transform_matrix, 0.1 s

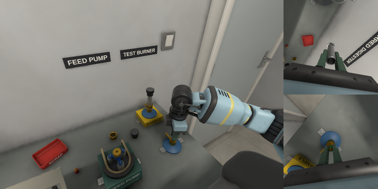R 416 -352 68, -1 0 -100, -86 52 0, 14. L 554 318 325, 69 -11 -72, 70 37 61, 24. Base. Camera 163 -44 536, 72 -41 -55, -50 -87 0
right matrix: -0.518 -0.855 -0.006 0.416 -0.855 0.518 -0.003 -0.352 0.005 0.003 -1.000 0.068; gripper: 0.014
left matrix: -0.194 0.698 0.690 0.554 0.923 0.368 -0.112 0.318 -0.332 0.615 -0.715 0.325; gripper: 0.024
base: 0.000 0.000 0.000

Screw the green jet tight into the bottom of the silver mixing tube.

right matrix: -0.518 -0.855 -0.006 0.416 -0.855 0.518 -0.003 -0.353 0.005 0.003 -1.000 0.068; gripper: 0.029
left matrix: -0.194 0.697 0.691 0.554 0.923 0.368 -0.112 0.318 -0.333 0.616 -0.714 0.326; gripper: 0.000
